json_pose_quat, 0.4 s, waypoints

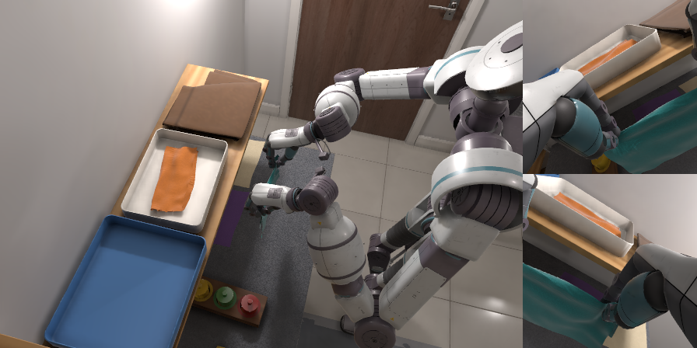R 537 19 341, 18 6 -98, 98 -1 18, 0, tips 19 48 154, 30 64 155, 5 63 155. L 540 205 343, 19 -6 -98, -98 0 -19, 0, tips 20 -48 153, 29 -58 153, 6 -61 153. Base. Camera 420 898 1522, 10 -57 -82, -97 -23 4
{"right": {"position": [0.537, 0.019, 0.341], "rotation": [0.043, 0.704, 0.704, 0.088], "gripper": 0.000, "thumb": [0.019, 0.048, 0.154], "index": [0.030, 0.064, 0.155], "middle": [0.005, 0.063, 0.155]}, "left": {"position": [0.540, 0.205, 0.343], "rotation": [0.044, -0.702, 0.706, -0.088], "gripper": 0.000, "thumb": [0.020, -0.048, 0.153], "index": [0.029, -0.058, 0.153], "middle": [0.006, -0.061, 0.153]}, "base": [0.000, 0.000, 0.000]}

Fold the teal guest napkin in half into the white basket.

{"right": {"position": [0.513, -0.003, 0.290], "rotation": [0.015, 0.707, 0.705, 0.057], "thumb": [0.025, 0.083, 0.140], "index": [0.028, 0.041, 0.145], "middle": [0.007, 0.052, 0.149]}, "left": {"position": [0.516, 0.183, 0.293], "rotation": [0.016, -0.705, 0.707, -0.060], "thumb": [0.025, -0.076, 0.141], "index": [0.029, -0.041, 0.145], "middle": [0.007, -0.054, 0.149]}}
